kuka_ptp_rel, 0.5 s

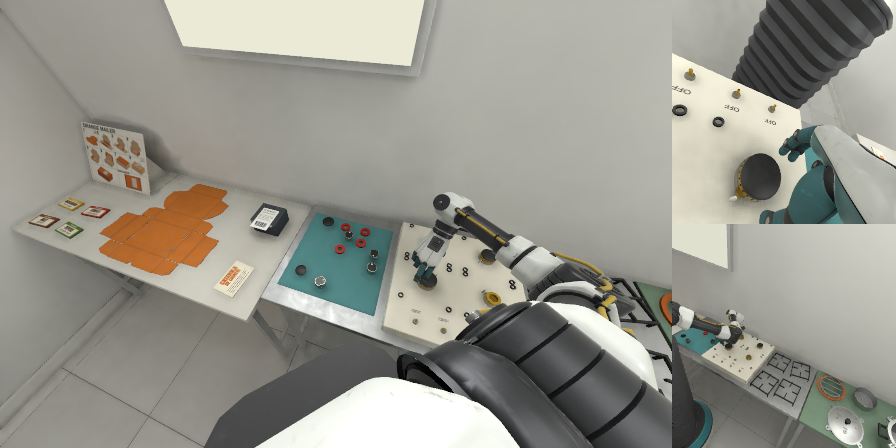R joints -6 61 91 95 -99 -112, 262 -459 111, 0 0 -100, -40 92 0, 68, tips 15 5 124, 24 88 125, 7 89 125, -10 40 65, -22 39 57. Torso joints 460. Base. Head -26 49. Camera 60 -40 760, 59 -28 -75, -44 -90 0

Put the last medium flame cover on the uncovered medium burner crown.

PTP_REL {A1 6.48, A2 -3.75, A3 -1.42, A4 -2.50, A5 16.57, A6 31.71}
SET_little({little_x 0.7, little_y 0.0, little_z 2.1})
